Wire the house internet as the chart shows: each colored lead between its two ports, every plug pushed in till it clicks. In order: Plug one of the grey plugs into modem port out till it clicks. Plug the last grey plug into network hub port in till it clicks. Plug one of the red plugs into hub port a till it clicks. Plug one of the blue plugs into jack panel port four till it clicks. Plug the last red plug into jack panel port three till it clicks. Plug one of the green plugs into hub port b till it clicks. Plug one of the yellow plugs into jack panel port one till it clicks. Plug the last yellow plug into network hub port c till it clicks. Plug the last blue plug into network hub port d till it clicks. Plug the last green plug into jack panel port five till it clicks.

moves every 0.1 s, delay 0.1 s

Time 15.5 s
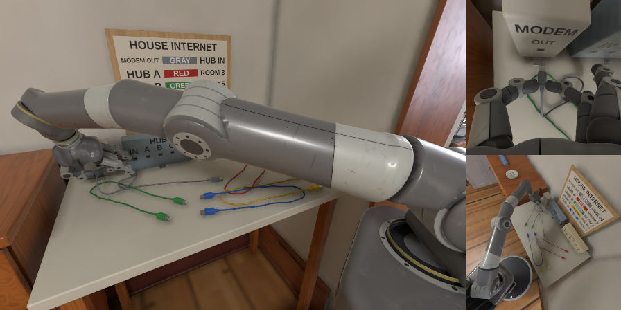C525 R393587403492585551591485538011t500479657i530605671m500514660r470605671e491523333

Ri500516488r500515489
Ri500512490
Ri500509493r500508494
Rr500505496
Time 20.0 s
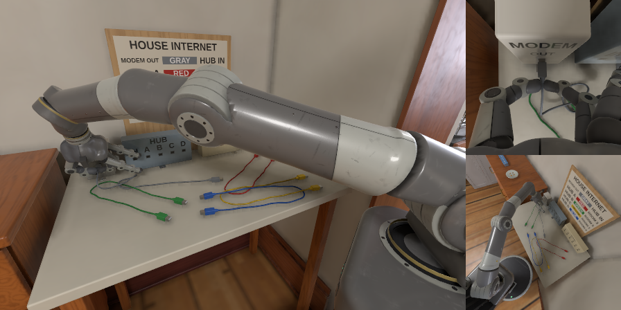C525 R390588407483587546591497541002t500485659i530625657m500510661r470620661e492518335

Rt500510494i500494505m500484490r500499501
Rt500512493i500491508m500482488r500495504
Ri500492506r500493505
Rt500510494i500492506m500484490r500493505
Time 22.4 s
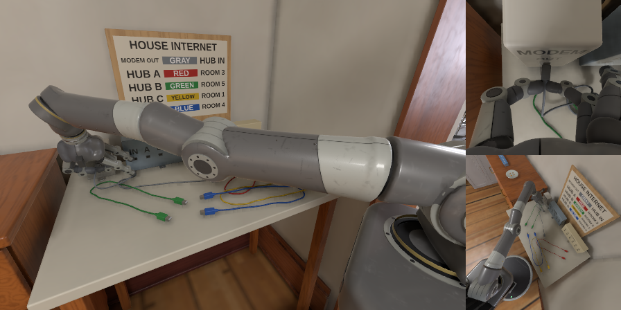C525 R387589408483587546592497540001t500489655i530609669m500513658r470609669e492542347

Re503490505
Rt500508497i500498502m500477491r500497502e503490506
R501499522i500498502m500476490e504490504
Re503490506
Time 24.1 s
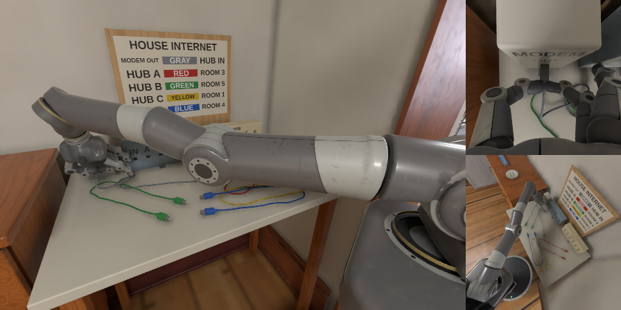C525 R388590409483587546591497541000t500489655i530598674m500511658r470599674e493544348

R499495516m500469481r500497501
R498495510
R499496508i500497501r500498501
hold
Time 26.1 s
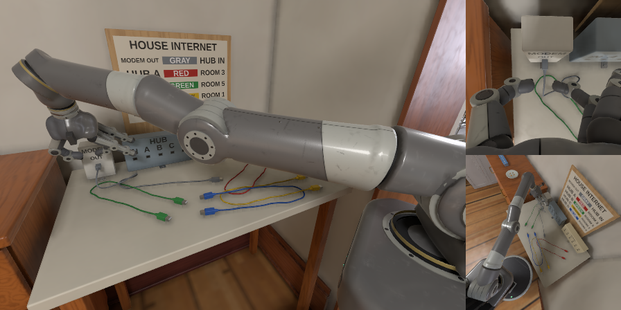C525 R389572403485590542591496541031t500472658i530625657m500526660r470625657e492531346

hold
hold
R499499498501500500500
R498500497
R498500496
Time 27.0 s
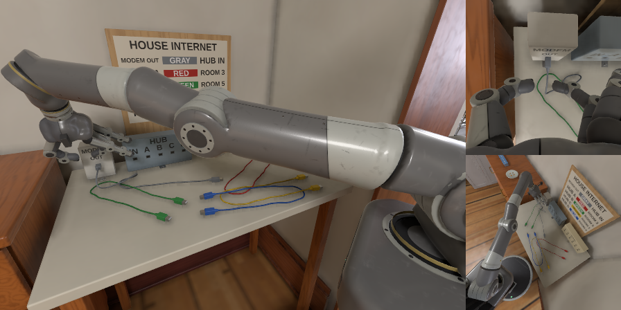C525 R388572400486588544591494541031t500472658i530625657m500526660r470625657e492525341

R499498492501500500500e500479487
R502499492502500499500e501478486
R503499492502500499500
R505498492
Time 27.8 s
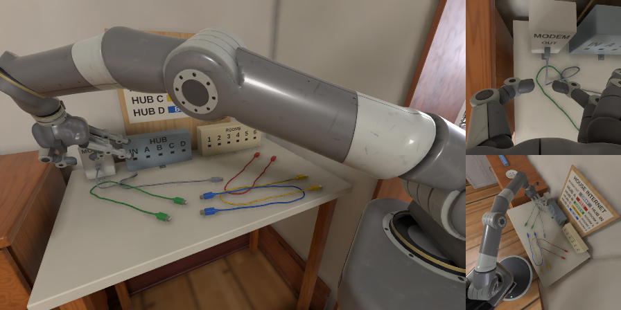C525 R392571393487586549592491539031t500472658i530625657m500526660r470625657e494503328

R515499495500502501500e508476485
R517498495500502501500e509477486
R518499496500503501500e509480487
R518499497500503501500e509482488
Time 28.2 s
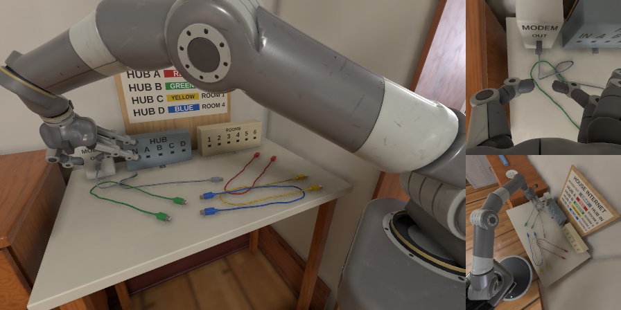C525 R400571391487586549593493536031t500472658i530625657m500526660r470625657e499493321

R518500497499503501500e509483489
R517500497e509485490
R516500498500502501500
R514500499500503501500
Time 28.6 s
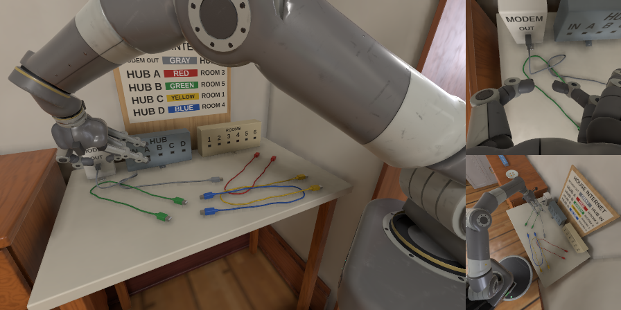C525 R407571390487586549594495533031t500472658i530625657m500526660r470625657e503485317

R512500498
R509500498499501500500
R506500499
R503500500
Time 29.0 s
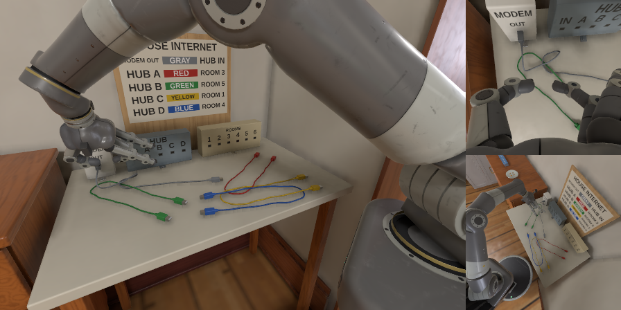C525 R411571389487587549595496531031t500472658i530625657m500526660r470625657e505482315

R501500500
hold
hold
R505494502500505500500
R512488504500511500500
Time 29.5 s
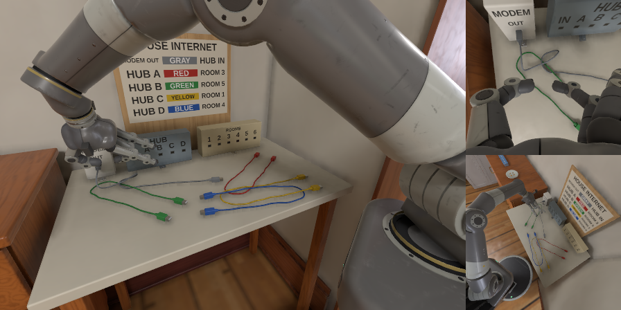C525 R412571389488587549595496530031t500472658i530625657m500526660r470625657e505482315

R522490507500517500500
R532498509500521499500
R541505512500525499500
R547508514500528499500
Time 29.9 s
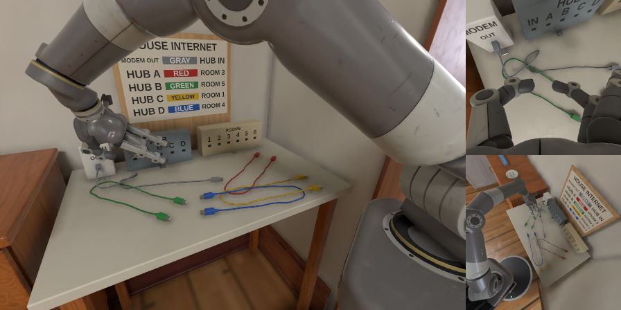C525 R426568394505587550600496497031t500472658i530625657m500526660r470625657e506481313

R548509515500529498500
R548510515500529498500
R548511515500529498500
R548511515499529498500
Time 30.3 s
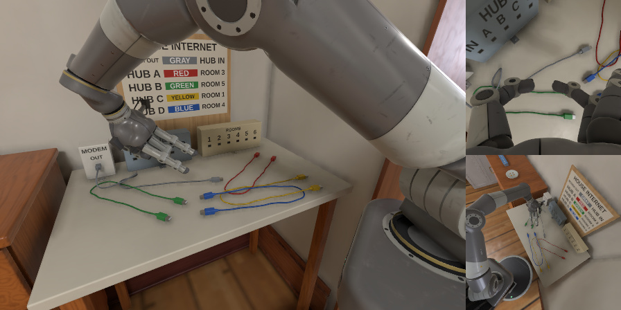C525 R448572400527586543589495455031t500472658i530625657m500526660r470625657e504483314

R547510515499529499500
R548511515499529499500
R548511515499528498500e491514510
R546512515499528499500e485524505
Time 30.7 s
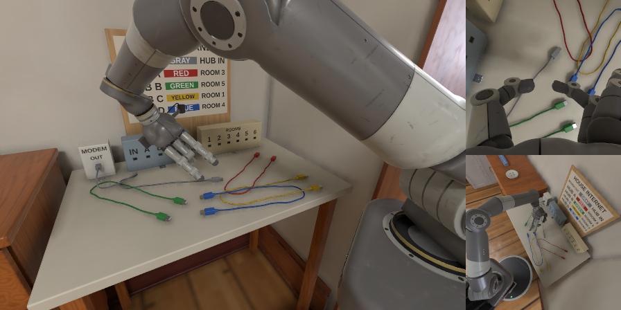C525 R467577406541587528565494424031t500472658i530625657m500526660r470625657e503485318

R541515513499527499500e483530505
R536517511499524499500e483533507
R525520508499518499500e485532506
R514520505500510500500e488527504
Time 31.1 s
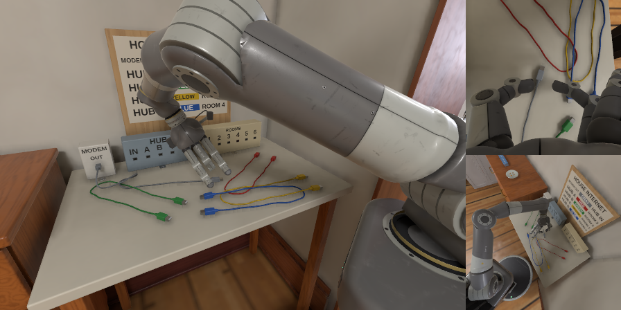C525 R485585411550586507529492405031t500472658i530625657m500526660r470625657e495500321

R506512502500505500500
hold
hold
R500500500
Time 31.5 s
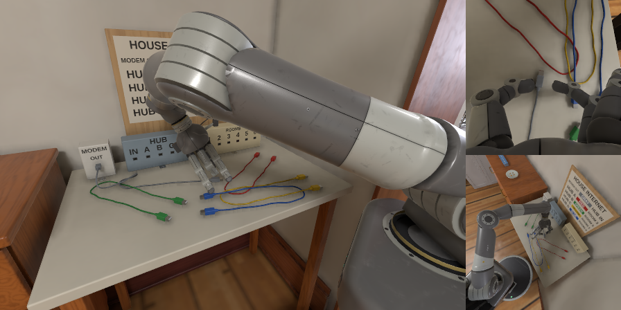C525 R486588412550586505524492403031t500472658i530625657m500526660r470625657e493504322

hold
hold
R498511501500502500500e496518501
R496522502500503499500e492532502
R496524502500502499500e491531501
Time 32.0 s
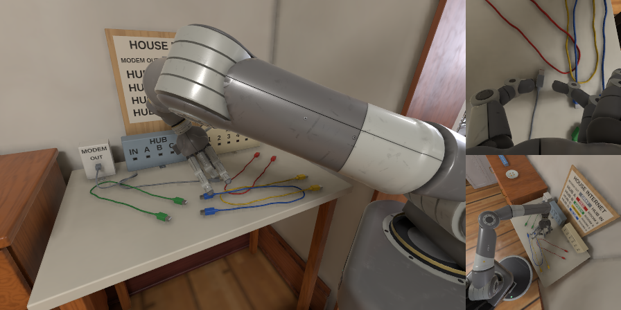C525 R486591412550586504523492403031t500472658i530625657m500526660r470625657e493507322

R498518501500501500500e492525499
R501513500e495516498
R500509500
hold
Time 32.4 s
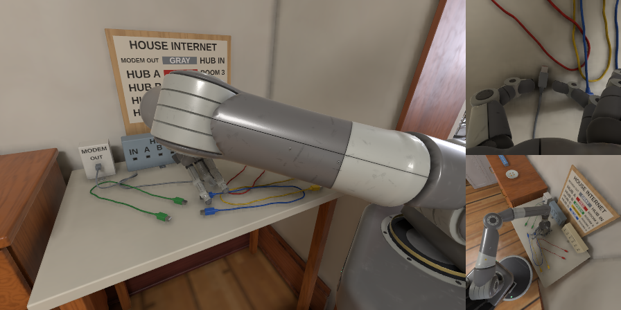C525 R485598412551586504521492403030t500473657i530625657m500526660r470625657e489518322

R500504499
hold
Rt500498502
Rt500503502m500496500
Rt500511502m500488500
Rt500511501m500488500
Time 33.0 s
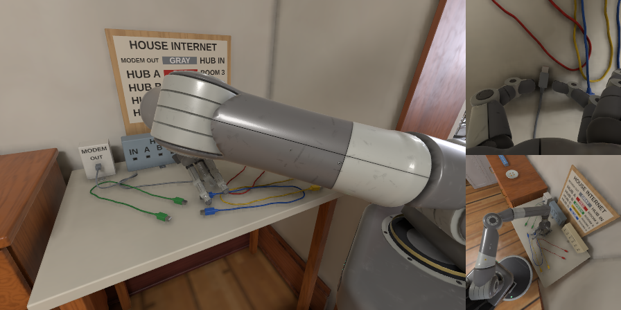C525 R485598413551586504521492403029t500473657i530625657m500525660r470625657e489518322

Rt500501500m500497499r500499501
Rt500504497i500497503m500490493r500495505
Rt500510493i500494505m500480486r500493506
Rt500515492i500491508m500475484r500493506
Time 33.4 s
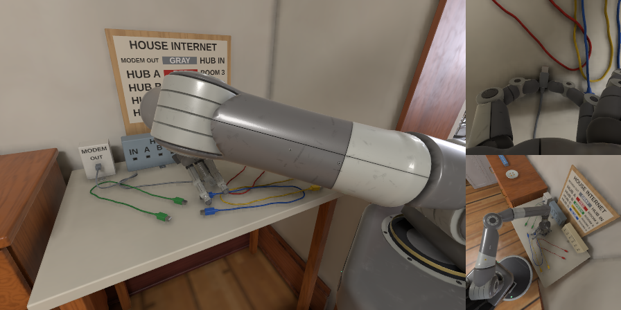C525 R485599412551586504521492403012t500481656i530623659m500516658r470624658e489518322

Ri500492506m500477486r500493506
Rt500516493i500492506m500475485r500492506
Ri500492506
Rt500516492i500492505m500474484r500492506
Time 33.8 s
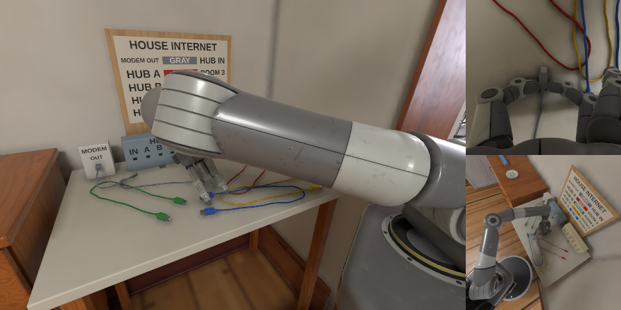C525 R485599412551586503521491403010t500482656i530613667m500515659r470622659e490518322

R500502500t500515492i500493504
R500499500
R500495500t500514493i500494503m500475485r500492506
R501489501i500493503m500476486r500492506
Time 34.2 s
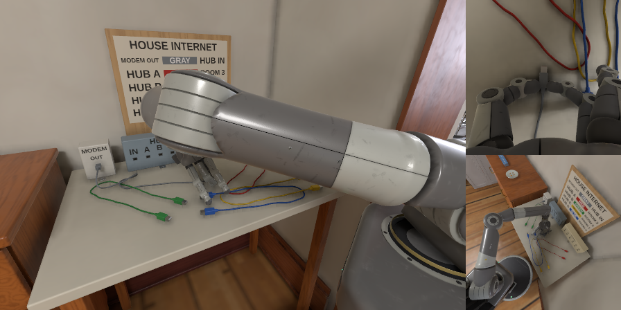C525 R485598412551586502521490403010t500483656i530605672m500515659r470619661e490518322

R500485501t500513493i500493503m500477486r500492506
R497481500501496500500t500510495i500493503m500481489r500492505
R492478499500490500500t500507497i500491504m500487493r500492505
R482476499500482500500t500504499m500491496r500492505
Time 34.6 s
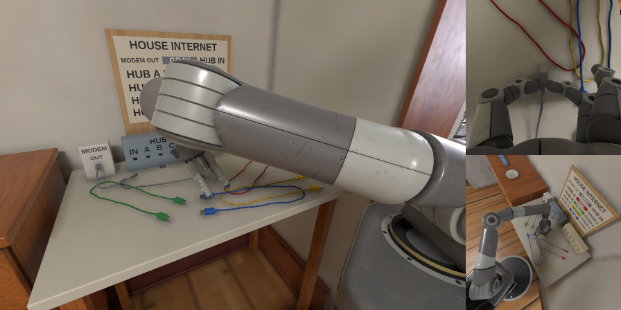C525 R484591412551586506526491404010t500482656i530596676m500515659r470609669e491513320

R472477499500476499500t500504498i500497501r500492505
R464481499499472499500t500505497i500501499m500490494r500492504
R459486499499469499500t500507496i500503499m500487493r500493503
R458490499500467499500t500509496i500503499m500485492r500495502
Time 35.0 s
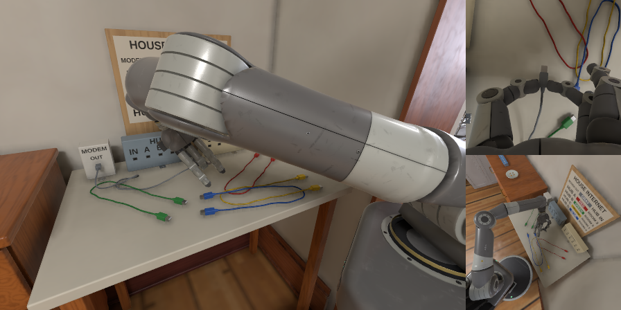C525 R473583412547586521555490417011t500482657i530591677m500516660r470600674e492508315

R457493499500467499500t500510495m500483490r500497501
R456496499499468500500t500512494m500480488r500498501
R457498501500468500500t500513493i500501500m500479487
R458501501500467500500t500512493
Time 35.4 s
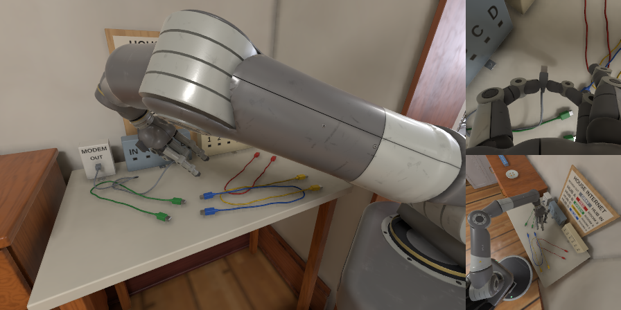C525 R451579412531586542590488459010t500482657i530594677m500515660r470595676e494504309

R456503500500467500500
R457506502500468500500t500512494
R459509503500469500500
R464511505500472500500
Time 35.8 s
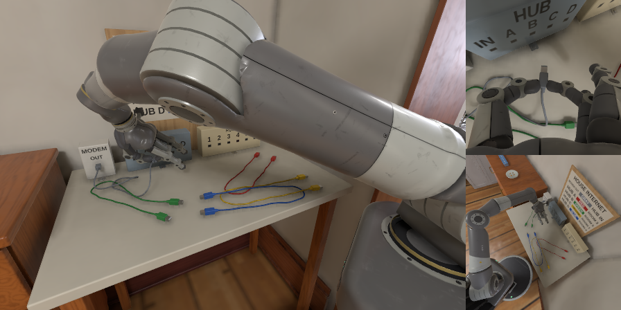C525 R432581413508585551599486508010t500482657i530595677m500515660r470594676e495502310

R471513507500478500500t500511494m500480488
R480514509500485501500
R488513510500491501500
R495507506500495501500
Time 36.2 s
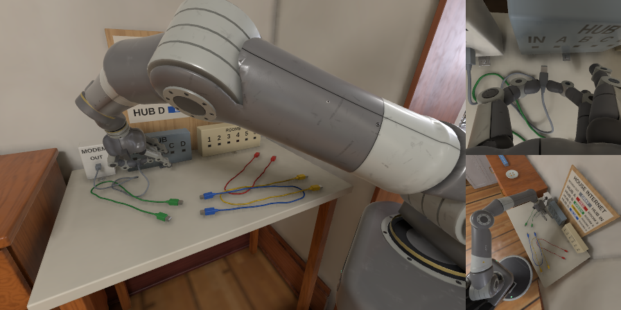C525 R420586415495585552593485535010t500482657i530595677m500515660r470594676e495502315

R499503502
Rt500509495i500499500m500483490
Rt500506497i500498501m500488494r500498501
Rt500504499m500492496
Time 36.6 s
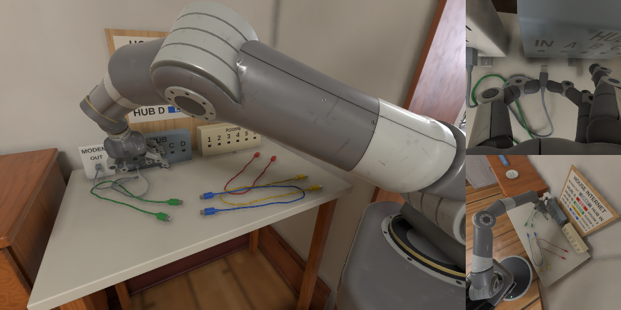C525 R419588417492585551591485539010t500482657i530594677m500515660r470594676e494503317

Rt500504498r500499500
Ri500501499m500491495
Ri500504498r500504498
Ri500517491r500516492
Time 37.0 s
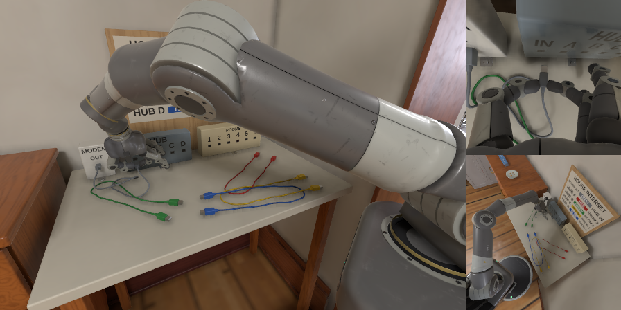C525 R419588417492585551591485539011t500482657i530593677m500516660r470593677e494503317

Ri500517490r500517491
Ri500517490r500517490
Ri500516488r500516489
Ri500514489r500514489
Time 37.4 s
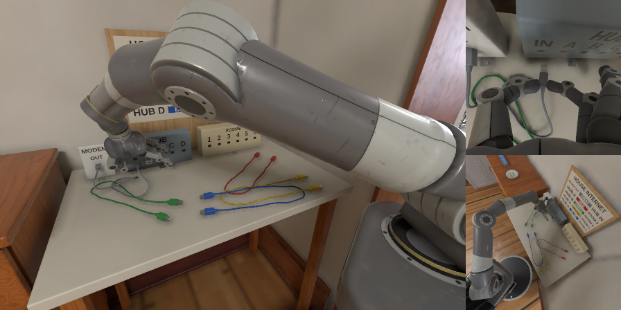C525 R419588417492585551591485539011t500482657i530614666m500516660r470613666e494503317

Ri500510491r500511491
Ri500506495
hold
hold
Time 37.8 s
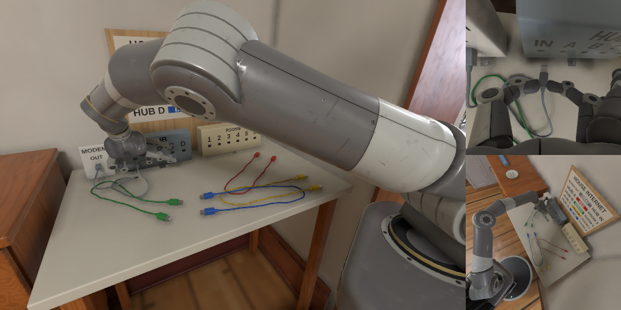C525 R419588417492585551591485539011t500482657i530626655m500516660r470626656e494503317

R498500505498499503500e504500507
R495500509496497505500
R494500511496496506500
R493498510496496506500
